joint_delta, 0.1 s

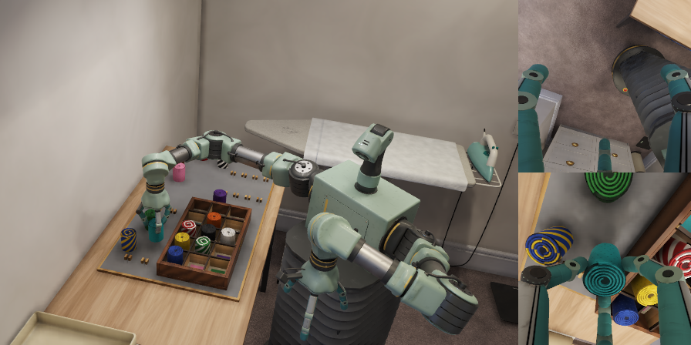R joints 74 79 -69 94 -132 117 28, 418 -530 919, 0 0 -100, -61 79 0, 49, tips 0 -32 147, 28 16 147, -28 16 146. L joints 117 37 -86 107 -109 129 -63, 422 163 1126, 0 1 -100, 0 -100 -1, 142, tips 0 82 147, 71 -41 147, -71 -41 147. Torso joints 322. Base. Camera 1119 604 2014, -61 -58 -54, -73 67 10

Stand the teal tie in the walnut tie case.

R562512498515466595449485t500510497i487492496m512493496 B500500500
